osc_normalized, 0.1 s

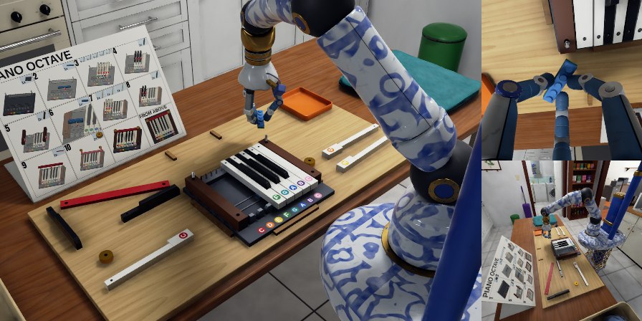R 556 -28 108, 2 -2 -100, 64 77 -1, 18, tips 0 -19 147, 13 9 146, -14 9 146. Base. Camera -248 689 765, 62 -51 -59, -64 -76 -2

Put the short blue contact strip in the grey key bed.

[-0.100, 0.119, 0.004, 0.000, -0.009, -0.145, 0.96, 0.000, 0.000, 0.000, 0.000, 0.000, 0.000, 0.000, 0.000, 0.000, 0.000, 0.000, 0.000]
